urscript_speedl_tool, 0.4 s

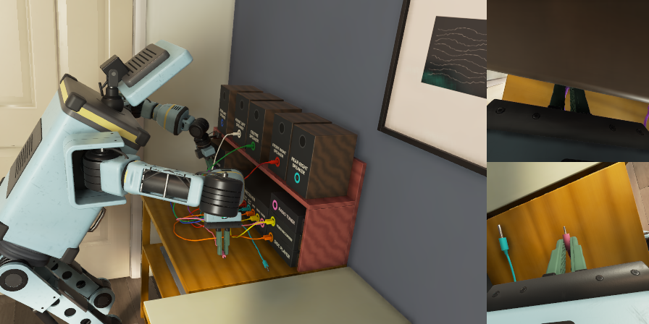R 4 728 1228, 10 93 -35, -97 0 -26, 10. L -79 702 1882, 30 94 17, 47 1 -88, 10. Base. Camera 1537, 3 33 94, 100 -9 0

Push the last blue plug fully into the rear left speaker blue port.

speedl(in_tool([-0.001, -0.040, -0.074, 0.25, -0.01, -0.64]), a=5) # right
rq_move(254) # right
speedl(in_tool([-0.019, -0.037, -0.072, 0.08, 0.01, -0.21]), a=5) # left
rq_move(207) # left
set_base([-0.001, 0.000, 0.002])
